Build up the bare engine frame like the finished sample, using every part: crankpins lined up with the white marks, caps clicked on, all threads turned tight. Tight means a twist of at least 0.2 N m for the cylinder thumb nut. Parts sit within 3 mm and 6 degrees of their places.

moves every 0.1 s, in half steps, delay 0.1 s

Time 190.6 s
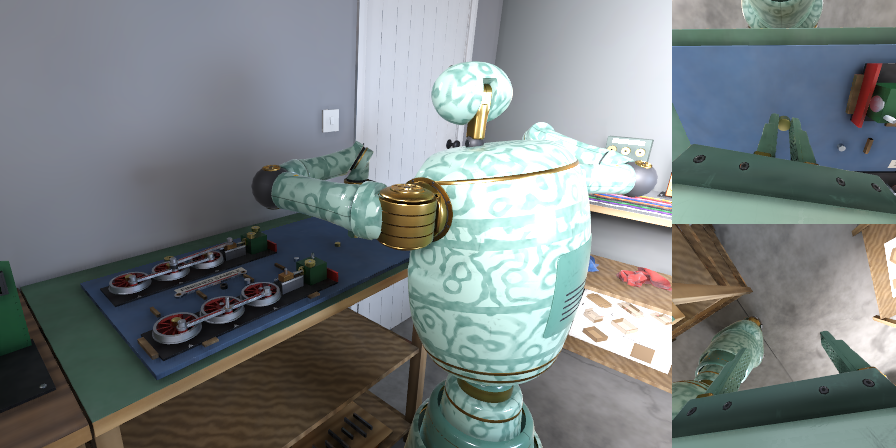C520 R656599571500600502588499548098e696562512 L513605520501600502414501449016e466558467

L406496399498496500500
L406500399
L408502399498498500500
L408502399498496500500
L405502397
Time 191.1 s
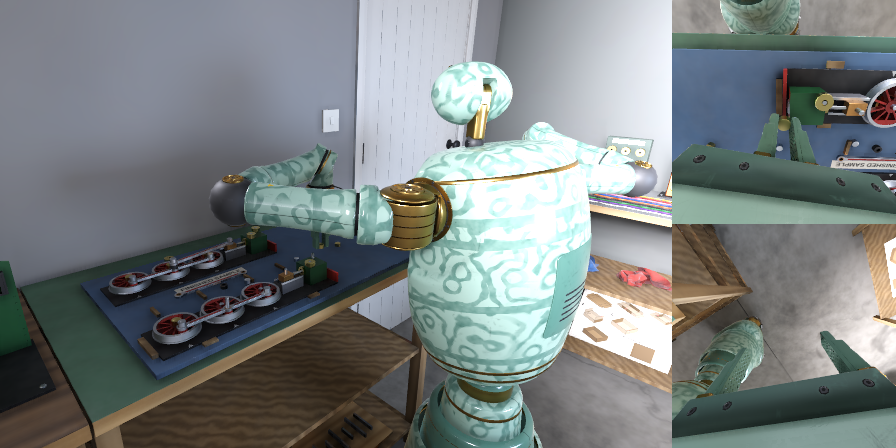C520 R656599571500600502588499548098e696562512 L489604494500600502415501447016e453556434

L408502401498496500500
L409502403
L414502408498498499500
L428508423498498500500
L445516441
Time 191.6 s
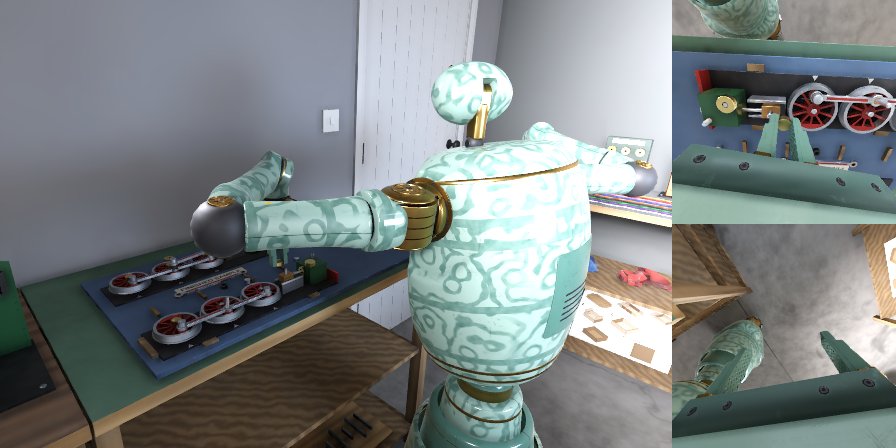C520 R656599571500600502588499548098e696562512 L465604469501600501417502445016e456556399

L464528461498498500500
L481536480
L492534492
L497524497
L502512500
